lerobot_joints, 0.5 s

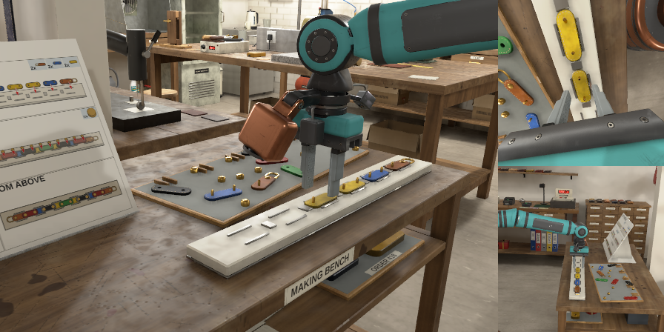R joints 3 5 97 0 78 -74, 708 -36 50, 0 0 -100, -95 32 0, 40. Camera 512 704 333, 38 -87 -32, -91 -41 2
{"j1.pos": 3.2, "j2.pos": 5.3, "j3.pos": 96.9, "j4.pos": 0.2, "j5.pos": 77.6, "j6.pos": -74.4, "grip.pos": 36}

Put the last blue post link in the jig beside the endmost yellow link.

{"j1.pos": 1.7, "j2.pos": 13.9, "j3.pos": 84.2, "j4.pos": 0.2, "j5.pos": 81.9, "j6.pos": -65.6, "grip.pos": 36}
